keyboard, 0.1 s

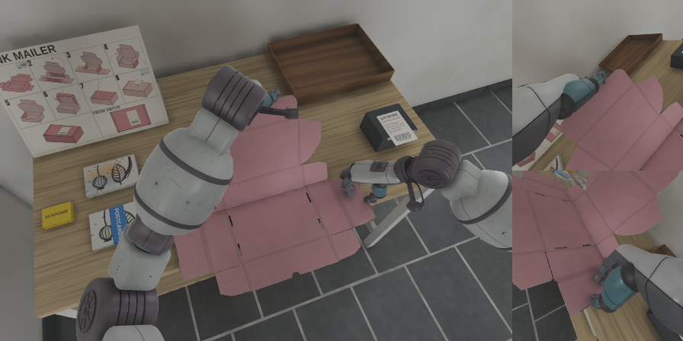R 303 833 401, 5 100 -3, -84 6 53, 31, tips 21 32 153, 30 83 154, 6 84 154. L -10 620 481, 0 100 1, 0 1 -100, 0, tips 83 -118 98, 33 -101 130, 7 -105 137. Base. Camera 1658, 1 87 50, 100 -1 0

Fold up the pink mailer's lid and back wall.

R> z5 L> d5 r7 s21 i1 e3
